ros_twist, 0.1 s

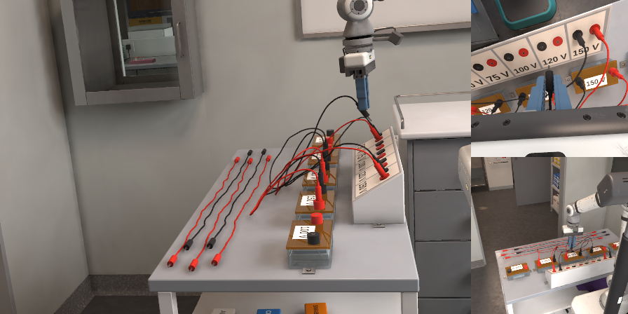R 397 110 237, -5 1 -100, 18 98 0, 12. Camera 351 1624 516, 22 -94 -25, -97 -21 -9

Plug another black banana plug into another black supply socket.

twist: {linear: {x: -0.062, y: -0.020, z: -0.158}, angular: {x: -0.05, y: -0.34, z: 0.50}}
gripper: {position: 0.000}
